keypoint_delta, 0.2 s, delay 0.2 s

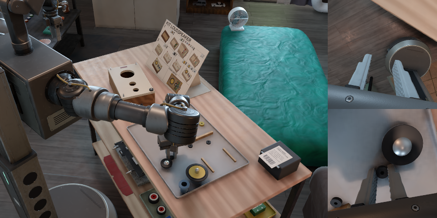R 39 1075 979, 0 100 0, -96 0 -27, 19. L -556 840 1596, 0 100 0, 72 0 -70, 36. Base. Camera 1892, 0 64 77, 100 -1 0

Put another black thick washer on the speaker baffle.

R500496500492500498507500503 L500500500 B500500500
